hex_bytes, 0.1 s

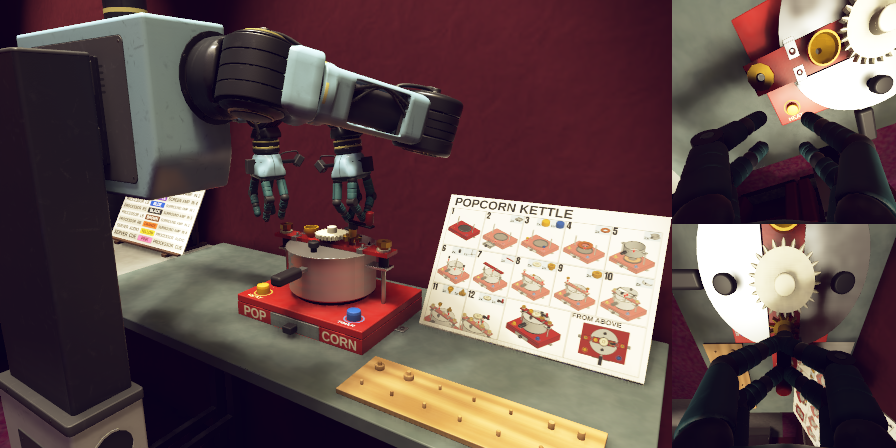R 42 244 1026, 12 99 -8, 58 0 82, 0, tips 19 -9 129, 19 3 127, -19 6 129, -19 -7 129. L -155 249 1092, 0 100 0, 51 0 -86, 33, tips 18 25 131, 19 -25 131, -19 -25 131, -19 25 131. Base. Camera 1301, 0 25 97, 100 1 0

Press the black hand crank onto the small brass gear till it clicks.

801800813800800800ECE8008008008008158098008008008008008007FA7FD7FE800800800B3A800800800800800800800800800800800800800800800
